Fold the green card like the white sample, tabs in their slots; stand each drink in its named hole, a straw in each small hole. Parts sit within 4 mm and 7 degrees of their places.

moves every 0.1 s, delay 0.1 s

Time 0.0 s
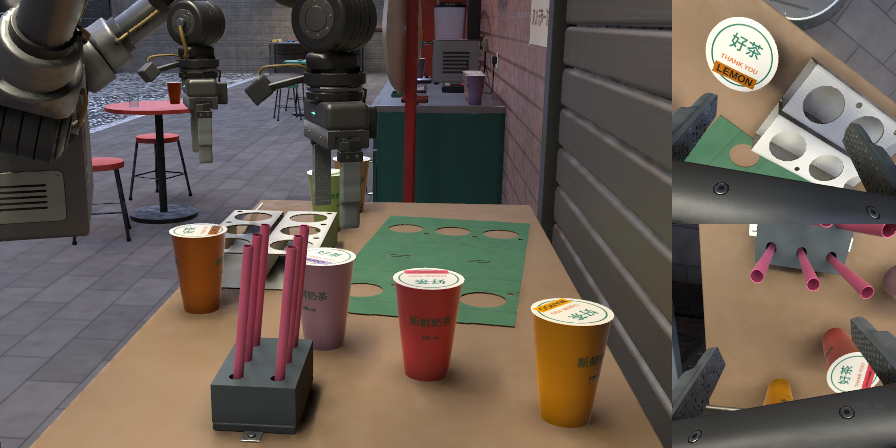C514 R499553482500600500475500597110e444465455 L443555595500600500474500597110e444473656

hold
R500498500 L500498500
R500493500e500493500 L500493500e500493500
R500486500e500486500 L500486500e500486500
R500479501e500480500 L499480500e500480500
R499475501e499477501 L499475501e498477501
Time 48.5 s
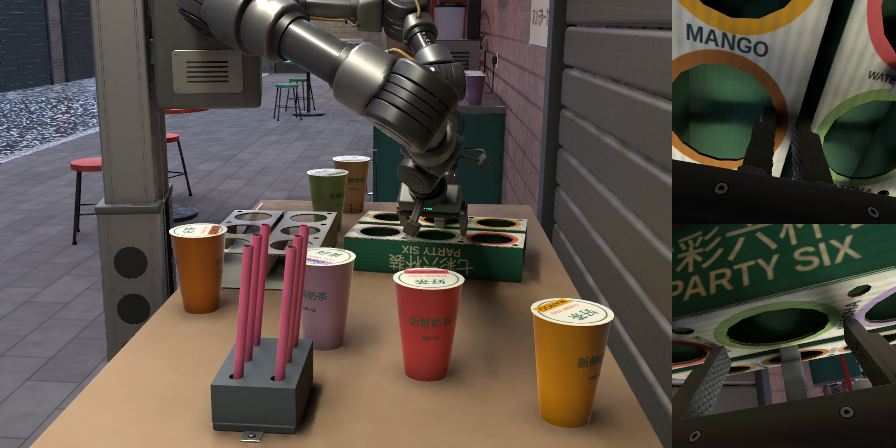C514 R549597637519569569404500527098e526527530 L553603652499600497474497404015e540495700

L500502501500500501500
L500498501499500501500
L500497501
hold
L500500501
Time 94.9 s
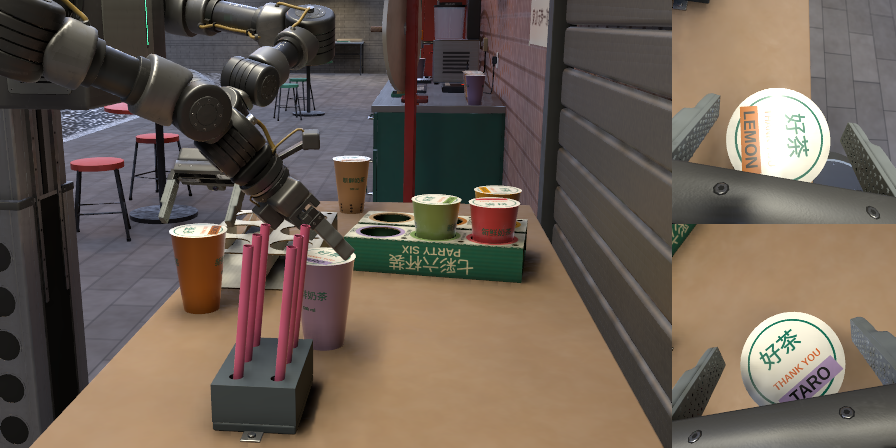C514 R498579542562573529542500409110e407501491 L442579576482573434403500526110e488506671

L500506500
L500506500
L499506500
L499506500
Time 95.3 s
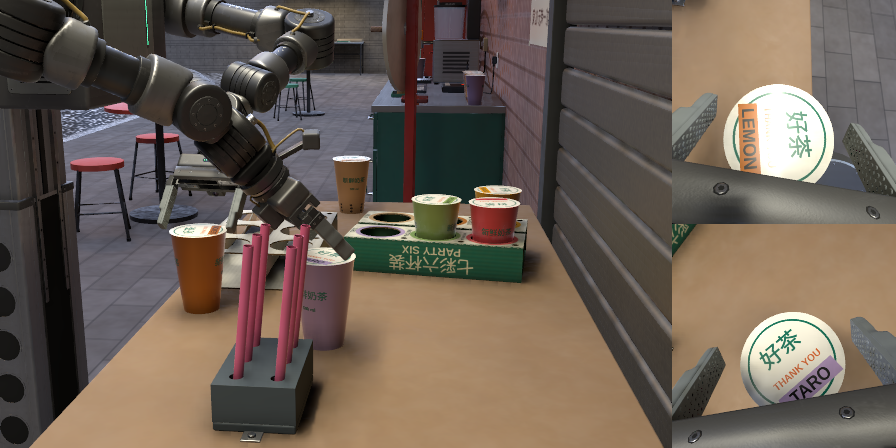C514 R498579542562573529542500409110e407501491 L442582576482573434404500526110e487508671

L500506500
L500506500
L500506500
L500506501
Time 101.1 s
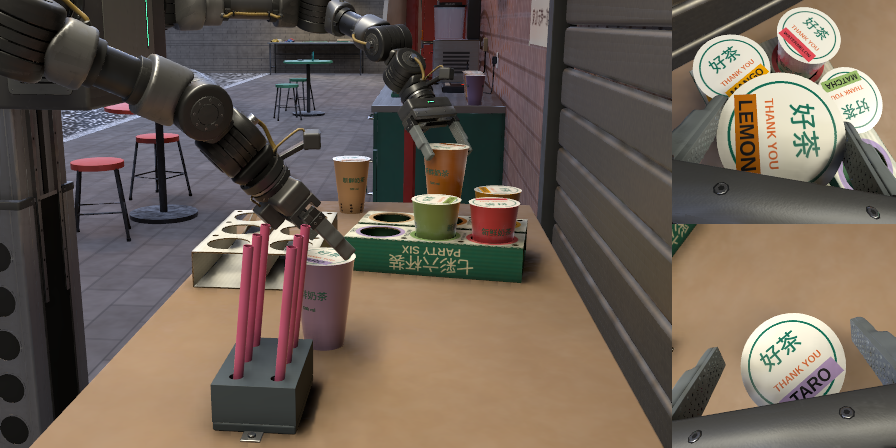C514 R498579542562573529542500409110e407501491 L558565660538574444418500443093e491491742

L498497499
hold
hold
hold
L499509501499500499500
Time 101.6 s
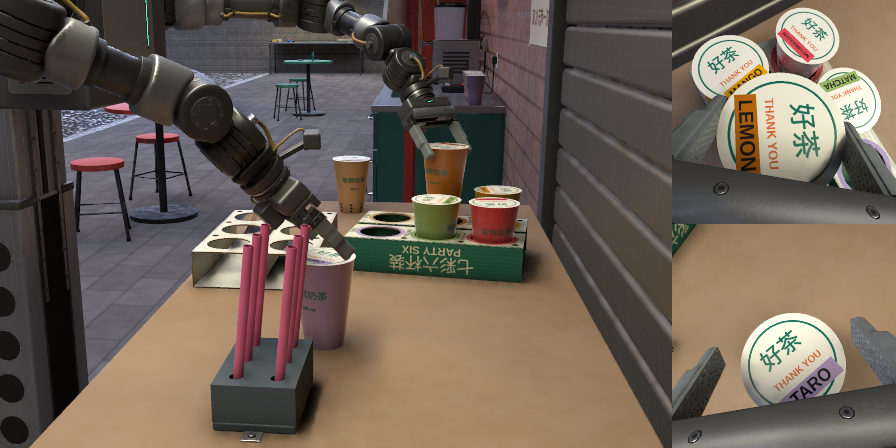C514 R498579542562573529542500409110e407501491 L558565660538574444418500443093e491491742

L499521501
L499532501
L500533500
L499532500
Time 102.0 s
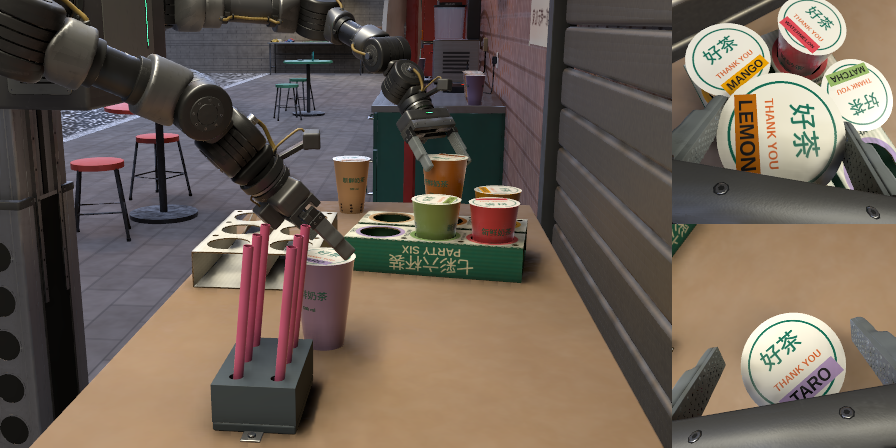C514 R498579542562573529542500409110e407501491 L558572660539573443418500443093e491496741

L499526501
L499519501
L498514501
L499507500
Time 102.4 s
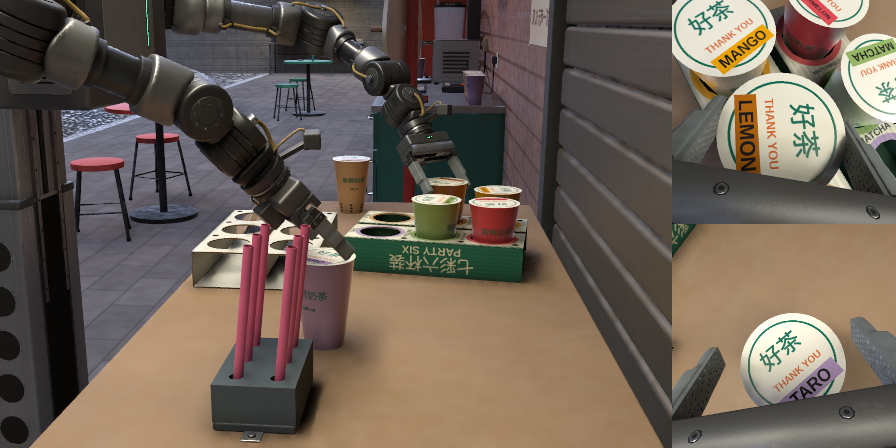C514 R498579542562573529542500409110e407501491 L558585660539573444418500443093e491505738

hold
hold
L499499501
hold
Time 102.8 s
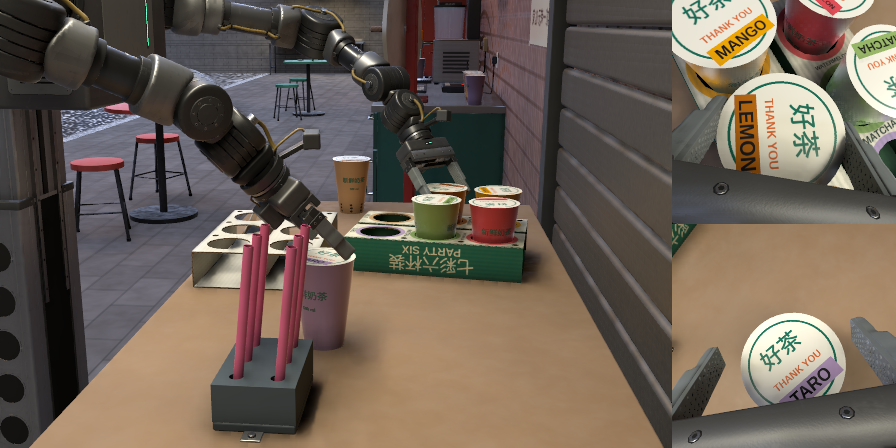C514 R498579542562573529542500409110e407501491 L558586660539573444418500443093e491505738

R499501500
R499503500
R499505500 L499499501500500500500
R500506500
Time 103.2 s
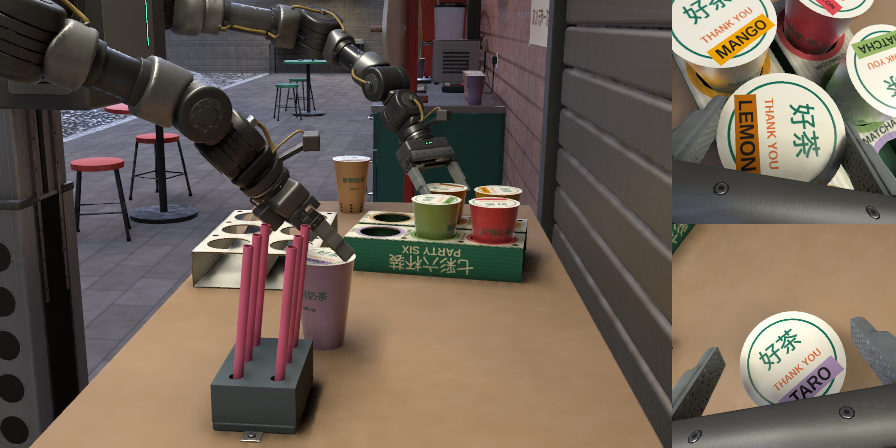C514 R498579542562573529542500409110e407501491 L558586660539573443418500443093e491505738

R500506500
R500506500
R499506500
R499506499
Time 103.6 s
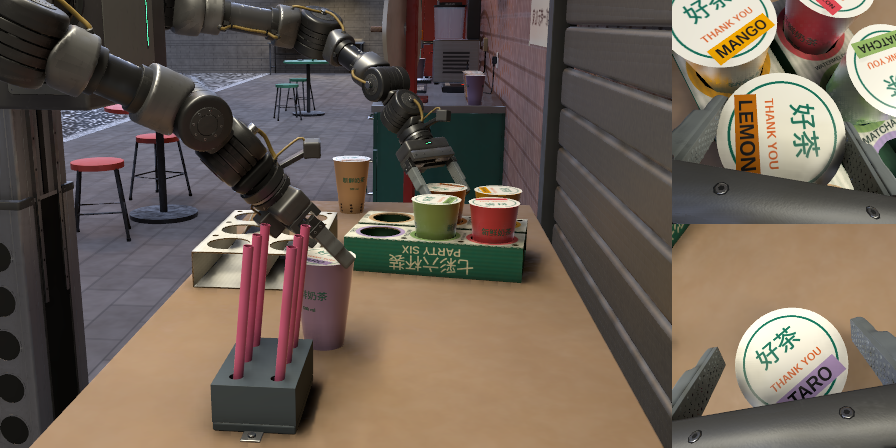C514 R498582542562573529542500409110e408503491 L558586660539573443418500443093e491505738

R499505499
R500505500
R500506501
R500506501
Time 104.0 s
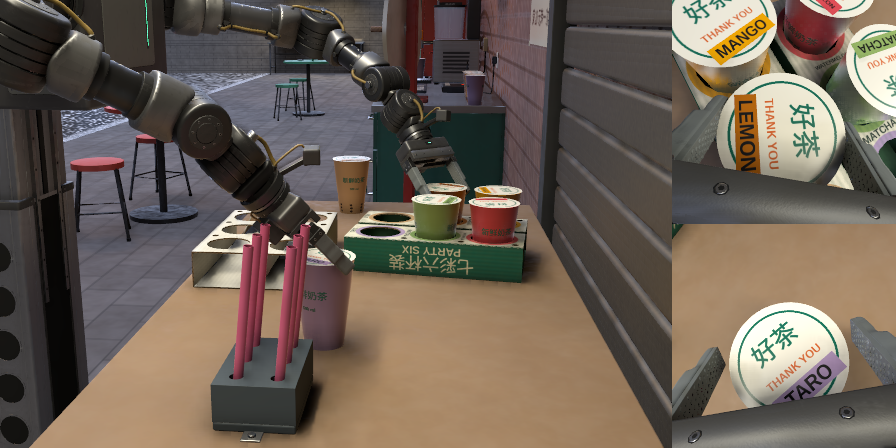C514 R498584541562573529542500409110e408503492 L558586660539573443418500443093e491505738

R499506500
R499504500
hold
R500500500
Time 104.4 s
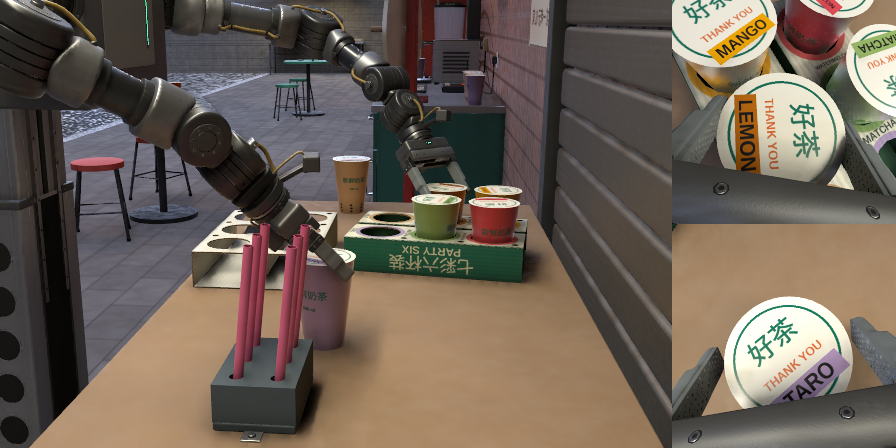C514 R498587542562573529542500409110e409505492 L558586660539573443418500443093e491505738

hold
hold
R500499500500500500480 L500500500500500500511
hold
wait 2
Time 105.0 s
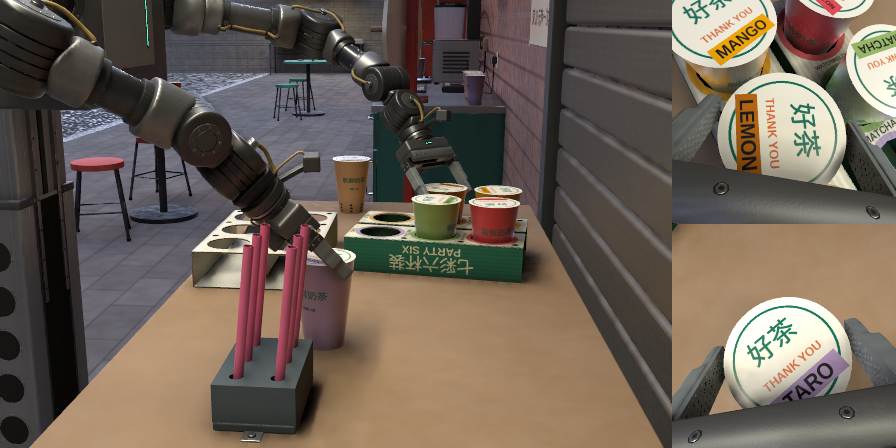C514 R498586541562573529542500409094e409505492 L558586660539573443418500443104e491505738

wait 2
R500497501500500499496 L499497500
R500487501 L500487500
R500473502 L499474502
R501460504 L496461509500498500500e498470515
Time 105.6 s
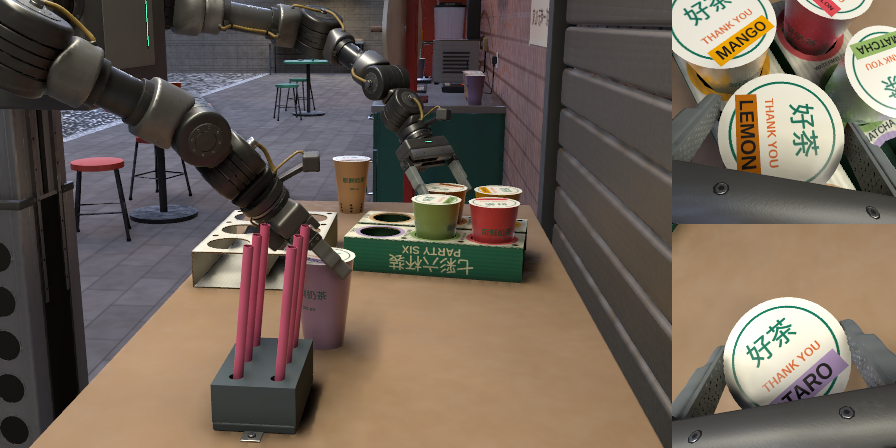C514 R498586542562573529542500409093e408504492 L558585660539573444418500443104e491504739

R502456511500500500500 L492453519501495500500e493466525
R506463527 L488449530501492501500e487464534
R510475543 L485452537501490502500
R513485553 L486455538500490502500
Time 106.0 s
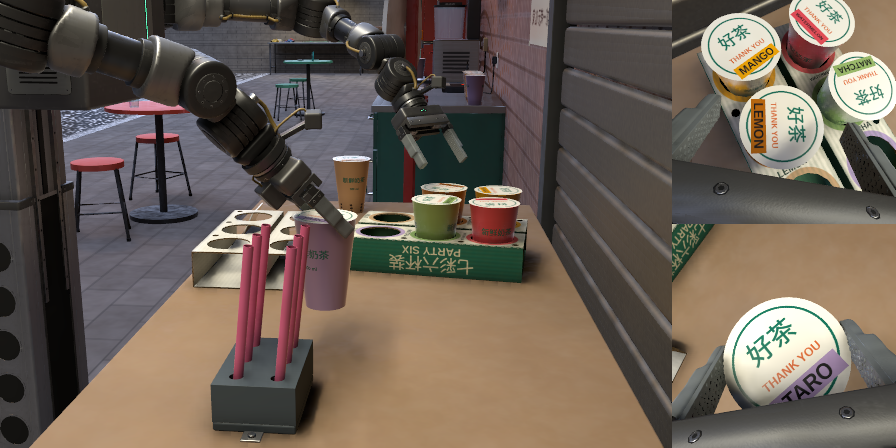C514 R499571546562573529542500409093e409498491 L555567667542573447421500438104e488492748

R514491555e543498520 L487462533500491501500
R514493555e546496525 L490471525501494501500
R513493555 L493480516501496501500
R513493554 L496490508
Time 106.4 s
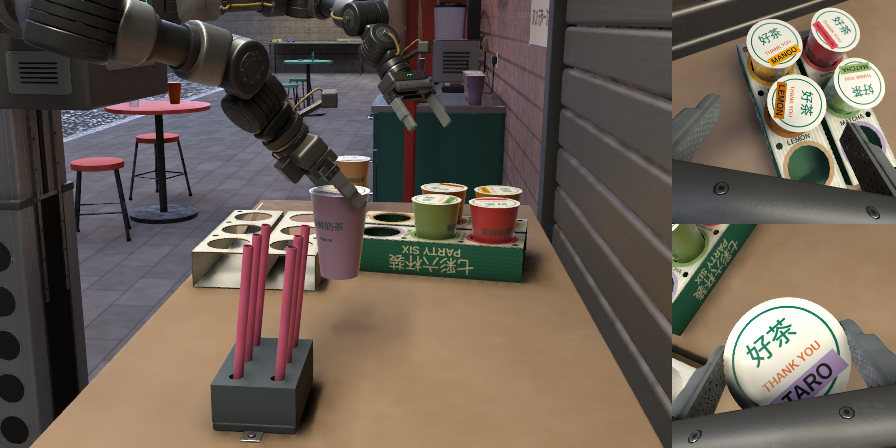C514 R506566570562573529542500409093e431496502 L550550681548574453430500428104e480481762

R514493554 L499498503500499500500
R514492554
R514492556e542495543 L500500500
R513492554e539492544
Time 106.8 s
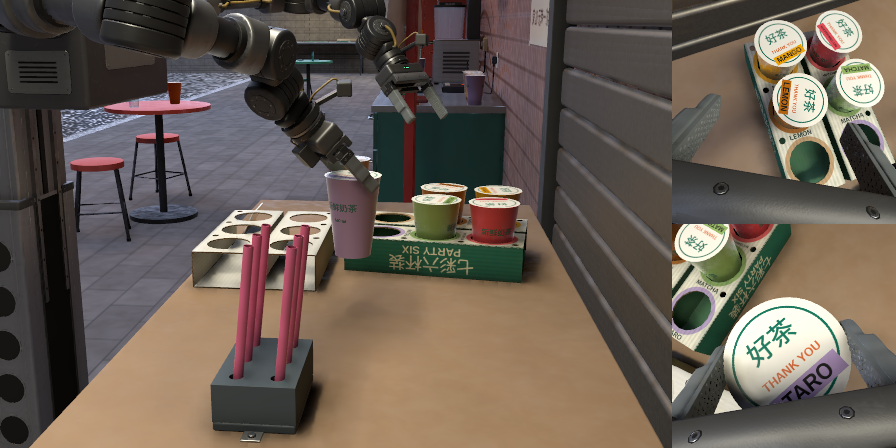C514 R512564592562573529542500409093e448496517 L549549682548574454431499427104e479481762

R513492554e536493547
R513492554e532494550
R513493555e529495552
R513494555
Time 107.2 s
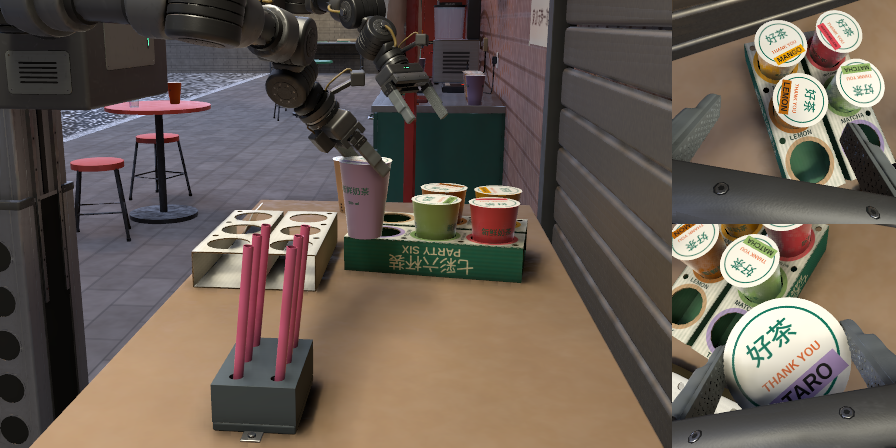C514 R517562611562573529542500409093e459494532 L549549682548574454431500427104e479481762

R513495554
R512498552
R510502545
R507508532
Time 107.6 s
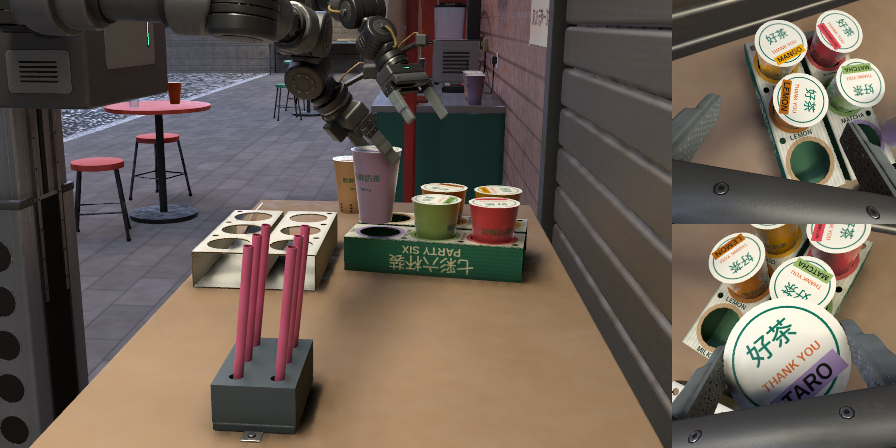C514 R523561636562573529542500409093e470494558 L549549682548574454431499427104e479481762

R504512519 L499499499
R501508506
hold
hold
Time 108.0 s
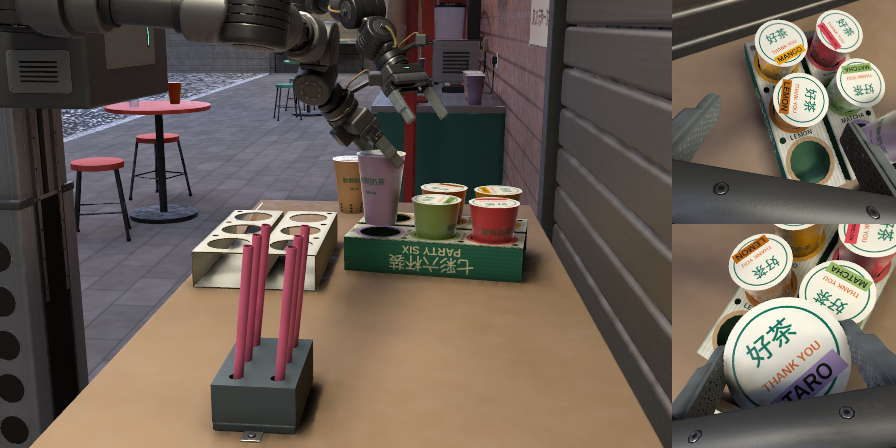C514 R525565643562573529542500409093e470497563 L549549682548574454431499427104e479481762

hold
hold
hold
R500509500
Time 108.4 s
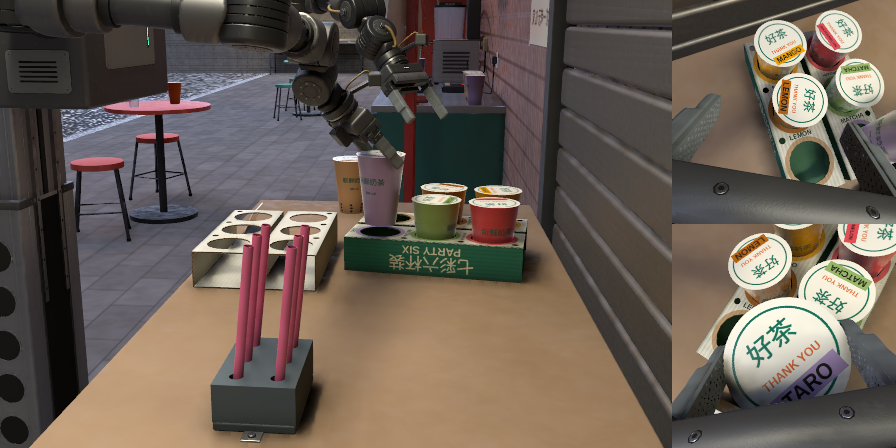C514 R525565643562573529542500409093e470497563 L549549682548574454431499428104e479481762

R499521501
R499531501
R499533500
R499531499e498517504
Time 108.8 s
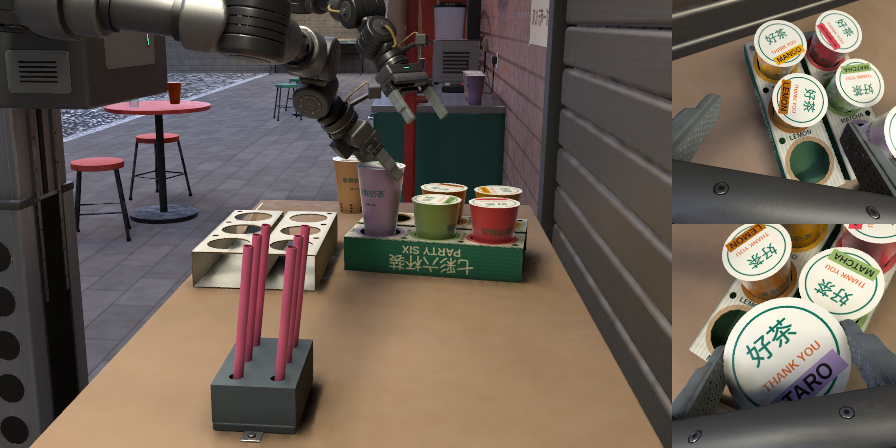C514 R526574643562573529542500409093e470505563 L549549682548574454431499428104e479481762

R498525499e498514504
R499518500
R499514500
R499508500
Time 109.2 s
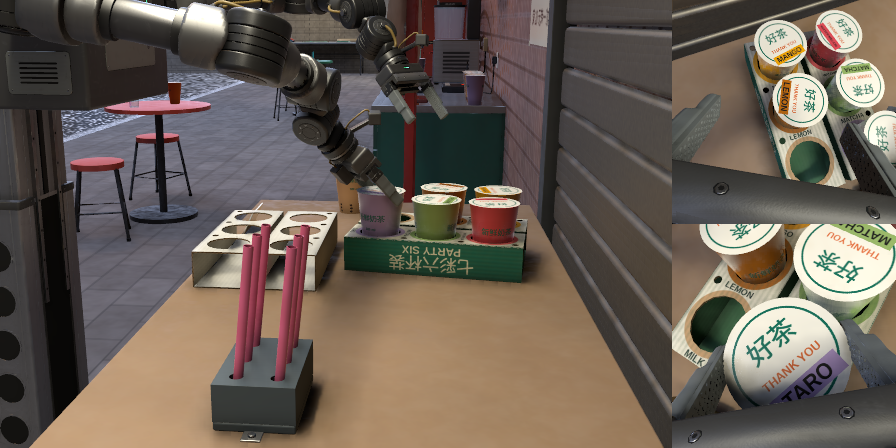C514 R526584643562573529542500409093e469510564 L549549682548574454431499428104e479481762

R498502500
hold
hold
hold
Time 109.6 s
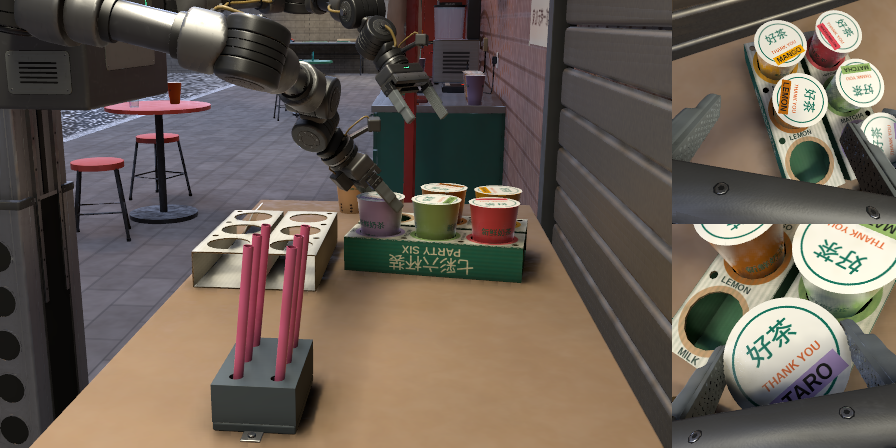C514 R525586643562573529542500409093e469510564 L549549682548574454431499428104e479481762

R500500500499500500511 L499500500500500500506
hold
hold
hold
R500494500 L497502503
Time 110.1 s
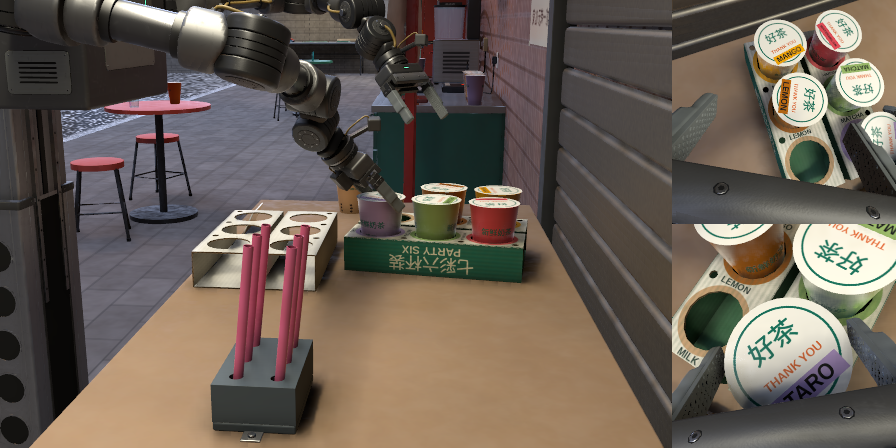C514 R525586643562573528542499409104e469510565 L549549682548574454431499427110e479481762

R500482500 L492506510500501500500
R501472491501501501500 L484512520500502500500
R501468475500501501500 L477518529500503500500
R504470456500502501500 L470524536500504499500
